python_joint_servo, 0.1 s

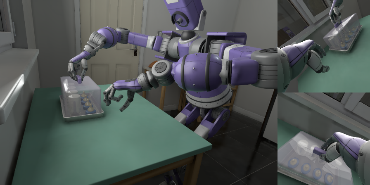R joints 135 48 -107 97 -110 51 -116, 629 -164 940, 3 19 -98, 100 -2 2, 10, tips 15 34 124, 24 59 125, 5 59 125, -10 43 56. L joints 117 64 -99 121 41 -30 48, 539 125 898, 29 -21 -93, -75 55 -36, 40, tips 15 -20 124, 24 -75 125, 7 -74 125, -10 -40 66. Torso joints 354. Base. Camera 750 676 1142, -46 -83 -30, -88 47 7
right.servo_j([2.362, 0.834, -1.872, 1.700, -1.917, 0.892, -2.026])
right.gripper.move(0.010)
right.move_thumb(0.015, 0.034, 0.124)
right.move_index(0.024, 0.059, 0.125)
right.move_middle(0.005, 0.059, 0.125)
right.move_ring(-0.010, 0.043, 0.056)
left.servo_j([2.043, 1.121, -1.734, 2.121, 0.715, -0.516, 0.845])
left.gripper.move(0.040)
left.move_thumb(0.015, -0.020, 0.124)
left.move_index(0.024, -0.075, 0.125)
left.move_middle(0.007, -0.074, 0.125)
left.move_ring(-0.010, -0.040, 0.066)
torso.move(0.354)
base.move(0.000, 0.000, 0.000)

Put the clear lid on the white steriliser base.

right.servo_j([2.353, 0.834, -1.874, 1.700, -1.927, 0.886, -2.020])
right.gripper.move(0.000)
right.move_thumb(0.020, 0.063, 0.111)
right.move_index(0.021, 0.043, 0.119)
right.move_middle(0.005, 0.046, 0.119)
left.move_index(0.024, -0.074, 0.125)
left.move_ring(-0.010, -0.041, 0.065)
